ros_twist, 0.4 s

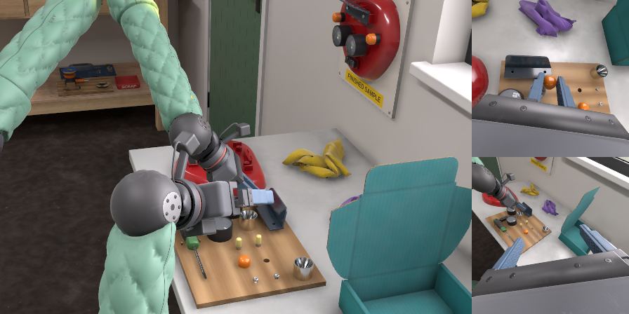R 653 9 1092, 44 79 -43, 87 -26 42, 110. L 666 372 886, 68 14 -72, 21 -98 1, 25. Camera 741 -808 1608, -9 88 -47, 99 12 4

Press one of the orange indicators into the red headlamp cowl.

right_twist: {linear: {x: 0.000, y: 0.000, z: 0.000}, angular: {x: 0.00, y: 0.00, z: 0.00}}
right_gripper: {position: 0.110}
left_twist: {linear: {x: -0.077, y: 0.222, z: 0.002}, angular: {x: 0.01, y: 0.00, z: 0.37}}
left_gripper: {position: 0.000}
